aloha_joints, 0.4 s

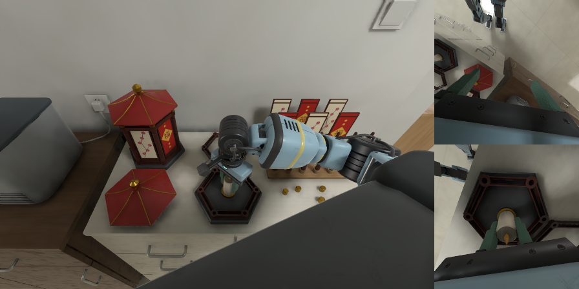R joints 63 42 -64 114 -117 100 -49, 396 -192 69, 1 0 -100, 92 38 0, 34. L joints 125 56 -75 132 -56 105 -97, 270 226 371, 0 0 -100, 0 100 0, 110. Torso joints 501. Base. Head -23 46. Camera 110 -31 577, 64 -27 -72, -39 -92 0
[2.174, 0.980, -1.303, 2.312, -0.980, 1.840, -1.694, 1.00, 1.104, 0.727, -1.115, 1.993, -2.033, 1.739, -0.851, 0.31, 0.501, 0.000, 0.000, 0.000, -0.396, 0.798]

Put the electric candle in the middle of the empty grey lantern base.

[2.174, 0.979, -1.303, 2.311, -0.981, 1.840, -1.695, 1.00, 1.094, 0.725, -1.123, 1.982, -2.047, 1.723, -0.858, 0.26, 0.501, 0.000, 0.000, 0.000, -0.394, 0.797]
